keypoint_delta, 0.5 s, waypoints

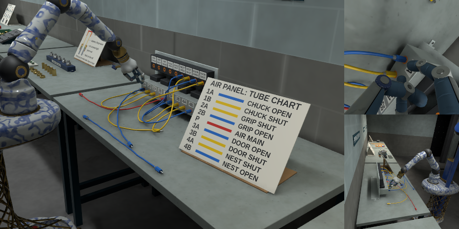R -168 496 1771, 42 86 30, 69 -52 50, 29, tips 0 28 103, 17 10 146, -17 10 146. Base. Camera 609, 1 36 93, 100 -2 0

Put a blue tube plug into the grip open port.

R438487415452512474422537502t500500500i500500500m500500500 B500500500
